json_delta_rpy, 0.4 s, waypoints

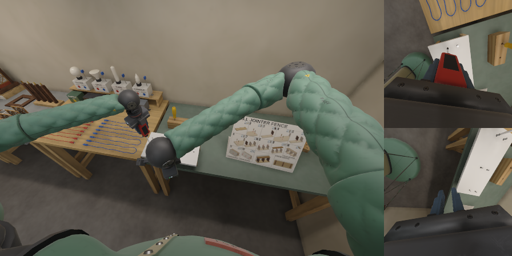R 421 114 313, 26 0 -97, 89 39 24, 18. L 651 311 284, 9 -1 -100, 81 -58 8, 42. Base. Camera 144 12 868, 67 4 -74, 7 -100 0

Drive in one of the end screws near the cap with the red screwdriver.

{"right": {"position": {"x": -0.6, "y": -0.7, "z": 0.2}, "rotation": {"roll": 0.0, "pitch": 0.1, "yaw": 0.0}}, "left": {"position": {"x": 0.8, "y": -1.0, "z": -12.3}, "grip": 0.29}}
